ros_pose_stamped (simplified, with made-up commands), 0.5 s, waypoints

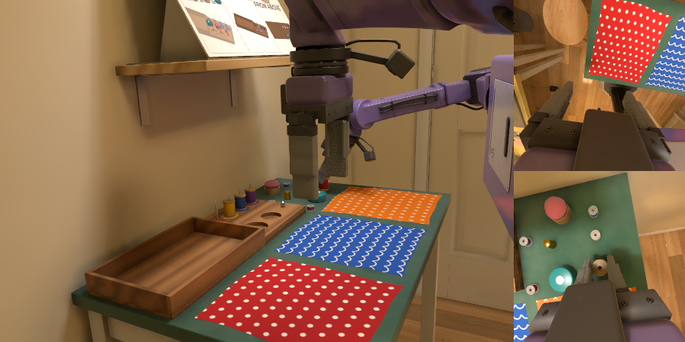R 503 -432 43, 49 -8 -87, -16 -99 0, 29. L 360 250 232, 0 0 -100, -17 -99 0, 94. Base. Camera 252 758 373, 34 -91 -24, -94 -34 -5
right_pose: {position: {x: 0.5028, y: -0.4317, z: 0.0429}, orientation: {x: 0.963, y: -0.078, z: 0.257, w: 0.022}}
right_gripper: {position: 0.0288}
left_pose: {position: {x: 0.3599, y: 0.2496, z: 0.2316}, orientation: {x: -0.997, y: 0.083, z: 0.000, w: 0.002}}
left_gripper: {position: 0.0940}
base: {forward: 0.0000, left: 0.0000, turn_left: 0.000}

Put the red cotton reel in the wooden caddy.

right_pose: {position: {x: 0.5134, y: -0.4048, z: 0.0902}, orientation: {x: 0.963, y: -0.078, z: 0.257, w: 0.023}}
right_gripper: {position: 0.0250}
left_pose: {position: {x: 0.3597, y: 0.2498, z: 0.2316}, orientation: {x: -0.997, y: 0.083, z: 0.000, w: 0.002}}
base: {forward: -0.0002, left: 0.0000, turn_left: 0.000}
